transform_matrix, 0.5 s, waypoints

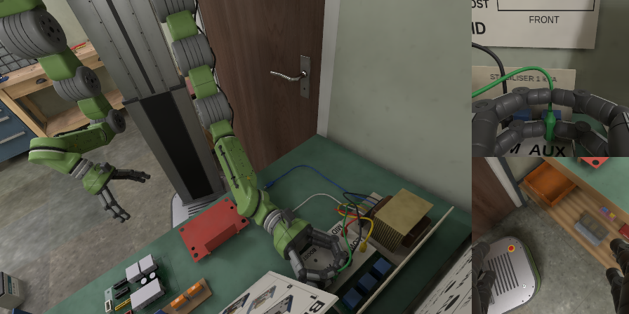R 365 -105 53, 18 52 -83, 92 -38 -4, 126, tips 18 -74 147, 18 74 147, -18 74 147, -18 -74 147. L 760 348 68, 91 42 4, 42 -91 0, 0, tips 19 6 132, 18 -6 132, -18 -11 130, -18 11 130. Base. Camera 889 209 560, -74 4 -67, 23 95 -19
right matrix: 0.339 0.923 0.183 0.365 0.761 -0.383 0.524 -0.105 0.553 -0.039 -0.832 0.053; gripper: 0.126; thumb: 0.018 -0.074 0.147; index: 0.018 0.074 0.147; middle: -0.018 0.074 0.147; ring: -0.018 -0.074 0.147
left matrix: -0.032 0.422 0.906 0.760 -0.016 -0.906 0.422 0.348 0.999 -0.001 0.035 0.068; gripper: 0.000; thumb: 0.019 0.006 0.132; index: 0.018 -0.006 0.132; middle: -0.018 -0.011 0.130; ring: -0.018 0.011 0.130
base: 0.000 0.000 0.000

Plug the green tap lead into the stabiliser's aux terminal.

right matrix: 0.339 0.923 0.183 0.365 0.761 -0.383 0.524 -0.105 0.554 -0.038 -0.832 0.053
left matrix: -0.030 0.422 0.906 0.751 -0.014 -0.906 0.422 0.344 0.999 0.000 0.033 0.068; gripper: 0.019; thumb: 0.019 0.017 0.130; index: 0.018 -0.019 0.130; middle: -0.018 -0.016 0.130; ring: -0.018 0.018 0.131
